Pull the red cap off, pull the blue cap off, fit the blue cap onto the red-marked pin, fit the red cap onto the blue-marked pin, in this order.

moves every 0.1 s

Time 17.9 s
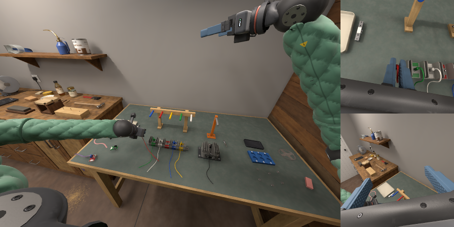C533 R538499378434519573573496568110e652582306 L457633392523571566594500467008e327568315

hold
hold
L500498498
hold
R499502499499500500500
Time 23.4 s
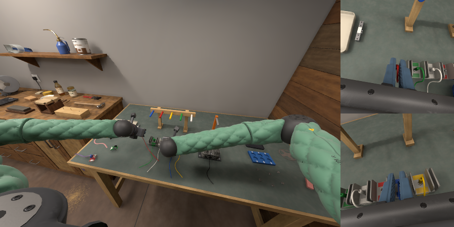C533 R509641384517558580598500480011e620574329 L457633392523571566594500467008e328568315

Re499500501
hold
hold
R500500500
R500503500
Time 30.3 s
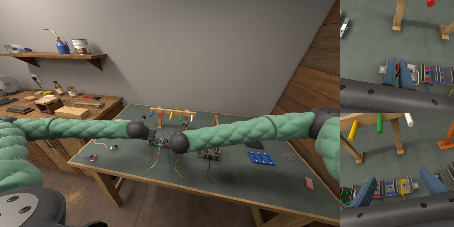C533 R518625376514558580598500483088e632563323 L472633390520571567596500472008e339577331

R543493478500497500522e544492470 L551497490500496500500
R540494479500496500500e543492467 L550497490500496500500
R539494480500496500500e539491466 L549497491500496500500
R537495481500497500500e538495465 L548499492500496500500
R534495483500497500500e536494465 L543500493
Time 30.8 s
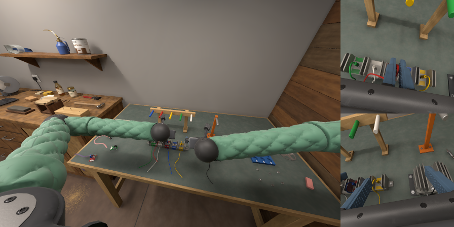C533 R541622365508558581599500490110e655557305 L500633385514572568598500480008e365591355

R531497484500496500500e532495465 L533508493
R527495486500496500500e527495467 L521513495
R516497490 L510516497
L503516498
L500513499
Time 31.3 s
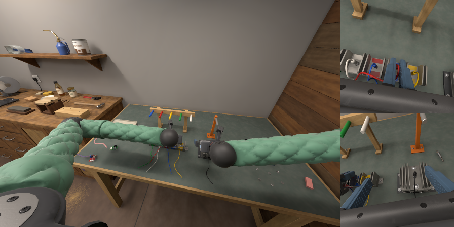C533 R550621361505558581600500494110e666555292 L507640384514571569598500480008e375598361

L499510499
L500505499
L501501499
R501498498
hold
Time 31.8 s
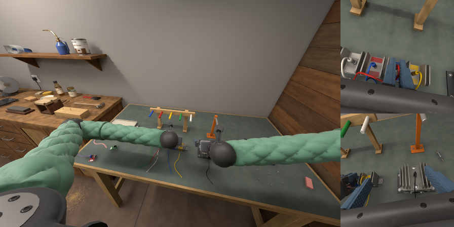C533 R550621361505558581600500494110e666555292 L508643384514571569598500480008e375600360

R501499499
L500500499
L500502499
L501504498
L501504498
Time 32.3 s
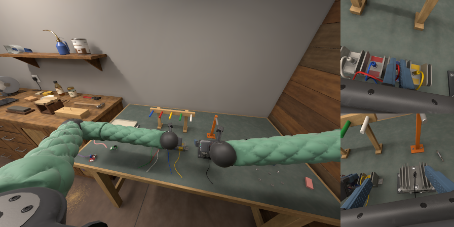C533 R550621361505558581600500494110e666555292 L508645384514571569598500480008e375600360

L501504498
L500505499
L500506499
L500507499
L500508499
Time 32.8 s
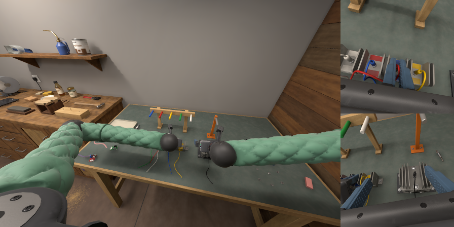C533 R550621361505558581600500494110e666555292 L508647385514571569598500480008e375602360

R500499499 L500509499
hold
hold
L500501499
L500497499
R500498499 L500496499
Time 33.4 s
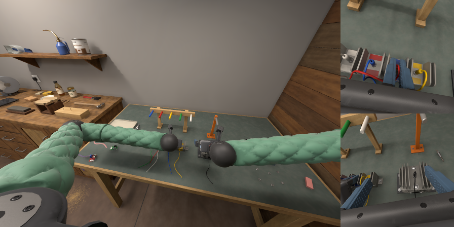C533 R550622361505558581600500494110e666555292 L508648384514571569598500480008e375602359

hold
hold
hold
L500497499501500500510
L500497499501500500503
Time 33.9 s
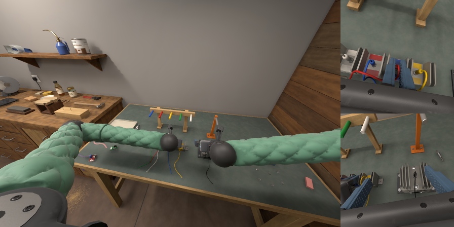C533 R550621361505558581600500494110e666555292 L508648384514571568598500480014e375602359

hold
hold
L500493498
L500487498
L501480499
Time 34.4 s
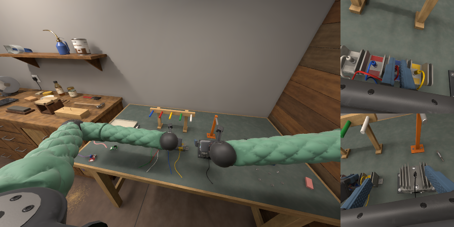C533 R550621361505558581600500494110e666555292 L507644384514571569598500480011e375601359

L501475499e503489506
L500470497e503488506
L500465496500499500540e503486507
L499464492500499500540
L499466490500500500540
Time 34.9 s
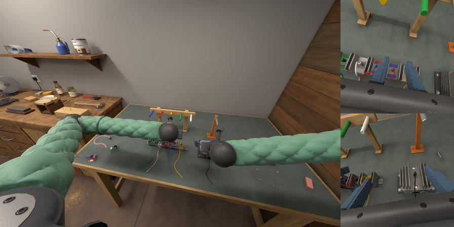C533 R550621361505558581600500494110e666555292 L507628382514571569598500480045e376594362

L499471489500500501540
L499476490500500501540
L500485494500500500536
hold
hold
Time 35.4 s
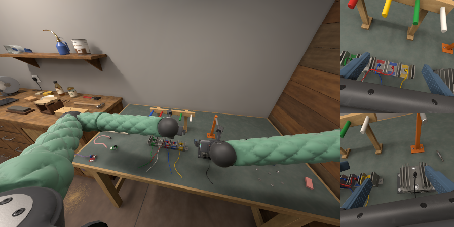C533 R550621361505558581600500494110e666555292 L507620379514571569598500480109e376591363

hold
hold
hold
hold
hold
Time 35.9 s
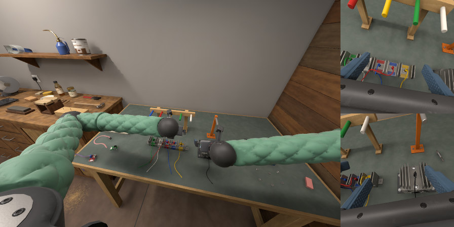C533 R550621361505558581600500494110e666555292 L507620379514571569598500480109e376591363

hold
hold
hold
hold
hold
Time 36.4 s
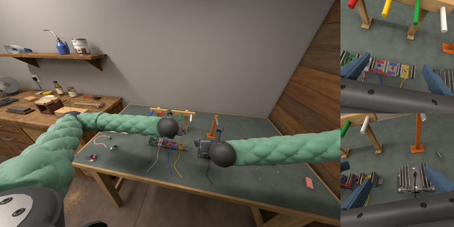C533 R550621361505558581600500494110e666555292 L507620379514571569598500480109e376591363

done
